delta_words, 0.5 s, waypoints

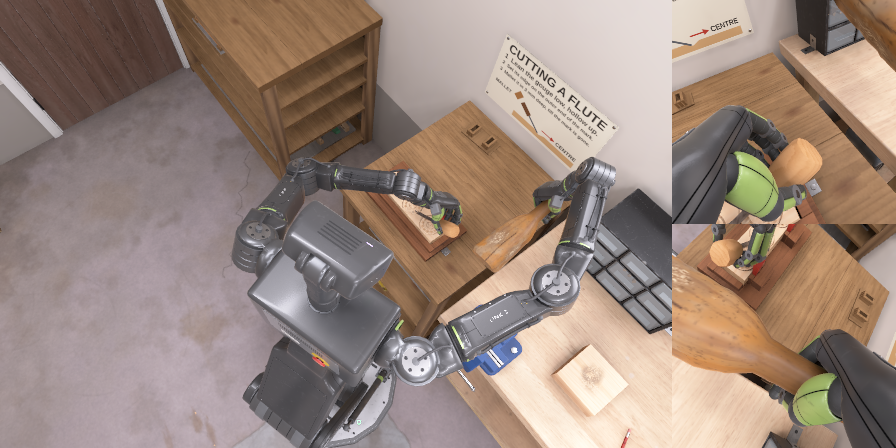R 531 1178 551, 21 91 -37, -55 42 72, 0, tips 13 50 119, 21 44 122, 3 47 122, -13 47 122, -27 48 108. L 293 1291 582, 18 90 -40, -88 -3 -47, 32, tips 17 -21 125, 20 -69 126, 4 -68 125, -13 -63 121, -27 -65 109. Base. Camera 2278, -2 91 42, 100 2 0

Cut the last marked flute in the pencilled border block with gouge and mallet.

R up 3 away 1 tipnear 1 tipleft 1 open 1t510531480i497472480m503492495l501499500 L left 1 down 1 away 2 tipaway 0 close 15t504461485i500522493m500510496r500503499l500500500 B500500501
